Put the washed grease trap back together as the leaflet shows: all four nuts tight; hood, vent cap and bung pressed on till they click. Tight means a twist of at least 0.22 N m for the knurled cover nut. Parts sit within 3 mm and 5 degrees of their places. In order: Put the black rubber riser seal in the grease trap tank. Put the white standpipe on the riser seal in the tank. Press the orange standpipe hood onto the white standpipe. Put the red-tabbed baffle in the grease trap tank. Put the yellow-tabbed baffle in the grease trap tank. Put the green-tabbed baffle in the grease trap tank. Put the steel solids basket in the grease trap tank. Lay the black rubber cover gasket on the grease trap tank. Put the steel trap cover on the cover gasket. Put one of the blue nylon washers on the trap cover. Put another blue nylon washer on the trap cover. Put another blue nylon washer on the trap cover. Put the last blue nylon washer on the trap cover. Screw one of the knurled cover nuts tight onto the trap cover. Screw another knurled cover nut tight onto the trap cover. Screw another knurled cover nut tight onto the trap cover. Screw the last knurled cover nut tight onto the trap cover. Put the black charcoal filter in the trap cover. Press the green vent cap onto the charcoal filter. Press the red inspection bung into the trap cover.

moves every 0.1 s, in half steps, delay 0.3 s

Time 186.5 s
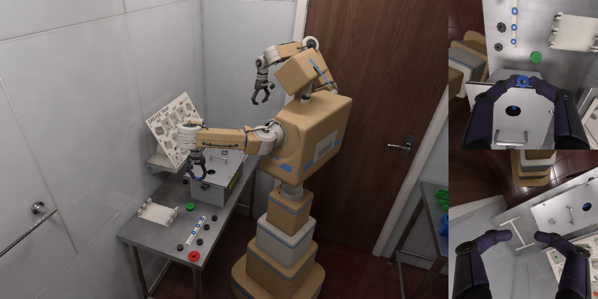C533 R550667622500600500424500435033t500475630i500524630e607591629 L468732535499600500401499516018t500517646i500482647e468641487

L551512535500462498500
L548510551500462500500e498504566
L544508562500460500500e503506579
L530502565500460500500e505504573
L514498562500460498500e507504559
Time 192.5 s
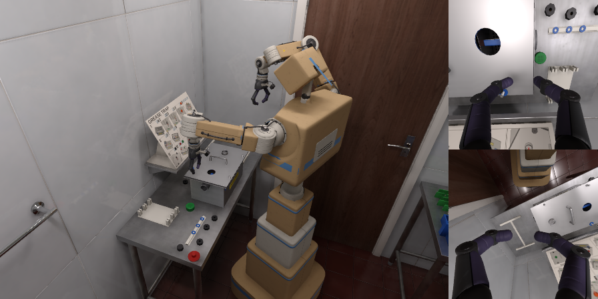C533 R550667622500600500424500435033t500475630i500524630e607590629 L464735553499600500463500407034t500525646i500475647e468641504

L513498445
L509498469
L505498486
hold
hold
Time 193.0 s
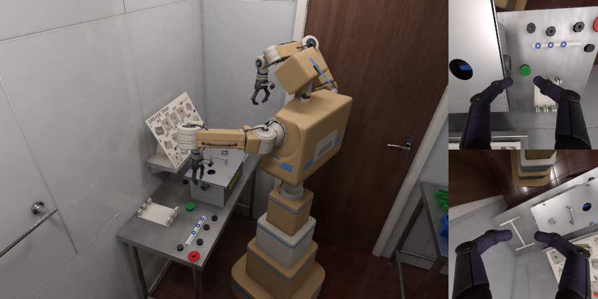C533 R550667622500600500424500435033t500475630i500524630e607590629 L468735536500600500463500407034t500525646i500475647e467642489

hold
hold
hold
L502496502
hold
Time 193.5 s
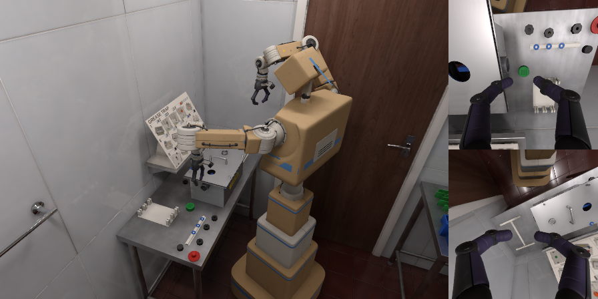C533 R550667622500600500424500435033t500475630i500524630e607590629 L468736536500600500463500407034t500525646i500475647e467642488

hold
hold
R504494498e491502507 L504494498e500500504
R504480498e484500519 L504482500e498506498
R504464500e480494524 L502464500e500504496
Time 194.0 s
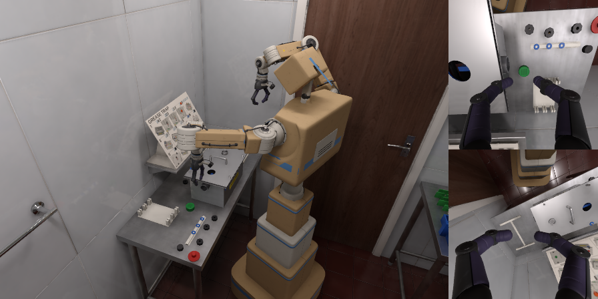C533 R550667622500600500424500435033t500475630i500524630e607590629 L467735536500600500463500407034t500525646i500475647e467642488

R504452500e478486520 L502450500e501496494
R504444500e483472506 L504440500e500488496
R504448498e490462499 L504446498e502484500
R506452499e494458495 L504450498e502474502
R504458498e494460497 L504456500e499466506
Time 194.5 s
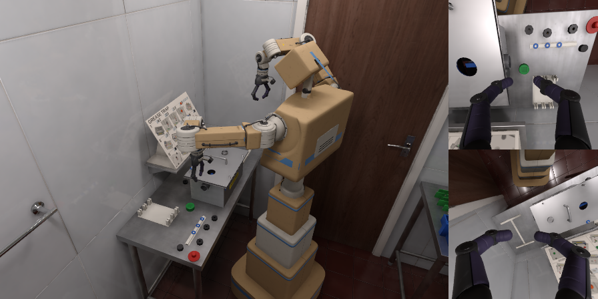C533 R550657623500600500424500435033t500475630i500524630e604587634 L467726536500600500463500407034t500526646i500475647e468641486

R504466500e494464501 L504464500e499466506
R504480500e493474505 L504478500e499474506
hold
hold
hold
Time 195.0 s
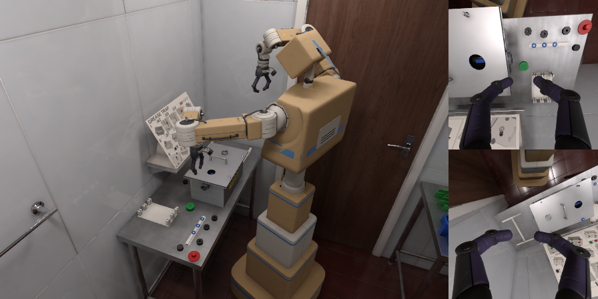C533 R550648622500600500424500434033t500475630i500524630e604577634 L467717536500600500463500407034t500525646i500475647e468634486

hold
L498498500500508500500
L492506501500518500500e499494506
L484532501500526500500
L478558502500532502500
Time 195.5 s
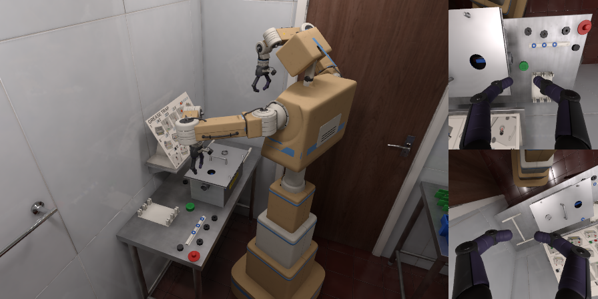C533 R550648622500600500424500435033t500475630i500524630e604577635 L467717536500600500461500408034t500525646i500475647e468634486

R504498500 L474578500500536502500
L472586499502538500500
L472588497502538500500
L474584496502536502500
L477576488502536502500
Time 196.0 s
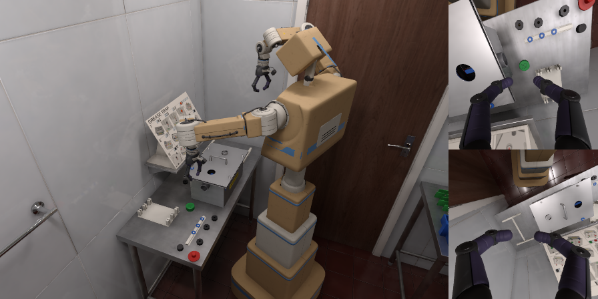C533 R550648622500600500424500435033t500475630i500524630e604577635 L460733536501600500436500423034t500525646i500475647e468640490

L482564480502536502500
L491546467502536502500
L498526452502538502500
L510498435500536502500
L519482425500536502500
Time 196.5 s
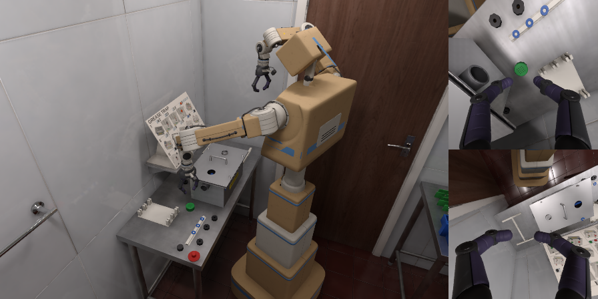C533 R550648623500600500424500435033t500475630i500524630e604577635 L454752532501600500415501448034t500525646i500475647e470648493

L521486428500536502500
L520500438500536500500
L517514447500536500500
L514522453500536500500
L514530455500536500500
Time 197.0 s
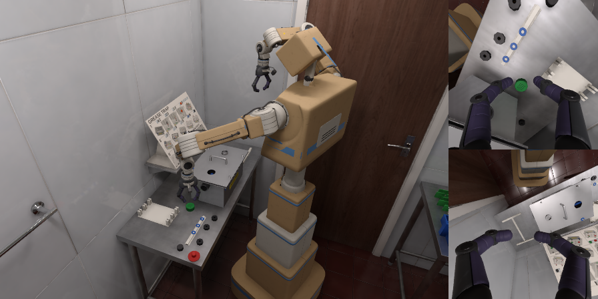C533 R550648622500600500424500435033t500475630i500524630e604577635 L458752514500600500402500482034t500525646i500475647e471644477

L514534459500536500500
L514540461500536500500e502512500
L511542463502536500500
L511546469502534500500
L511552471500532500500
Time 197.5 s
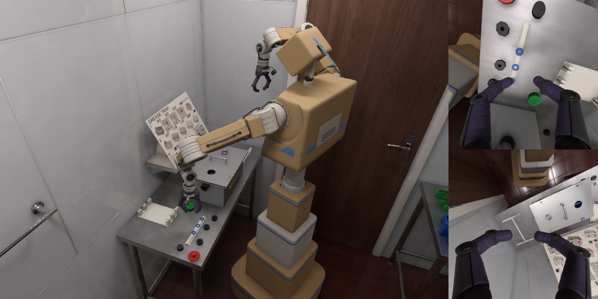C533 R550648622500600500424500435033t500475630i500524630e604577635 L461761503500600500401500512034t500525646i500475647e473646473

L508548481500524502500
L507536489500514502500
L505518494500506502500
hold
hold
